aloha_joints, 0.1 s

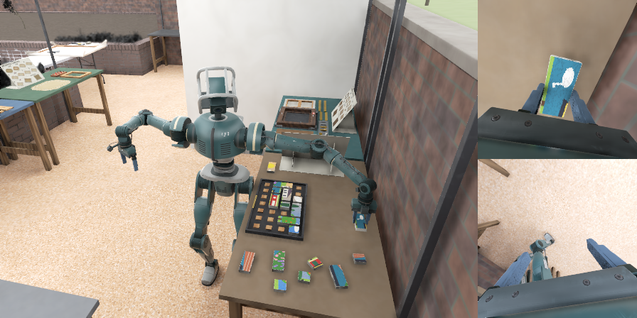R joints 90 122 -79 130 -82 99 -141, 198 -476 1044, -1 1 -100, -50 -87 0, 110. L joints 39 89 -67 41 112 -71 -50, 235 776 893, 1 0 -100, -4 100 0, 49. Torso joints 427. Base. Camera 1584 477 1983, -84 -20 -50, -22 97 -1
[0.679, 1.555, -1.165, 0.714, 1.949, -1.245, -0.869, 0.44, 1.565, 2.126, -1.378, 2.269, -1.437, 1.721, -2.466, 1.00, 0.427, 0.000, 0.000, 0.000]

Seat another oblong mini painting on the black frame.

[0.652, 1.702, -1.183, 1.025, 1.962, -1.183, -0.946, 0.37, 1.565, 2.126, -1.378, 2.268, -1.437, 1.720, -2.466, 1.00, 0.427, 0.000, 0.000, 0.000]
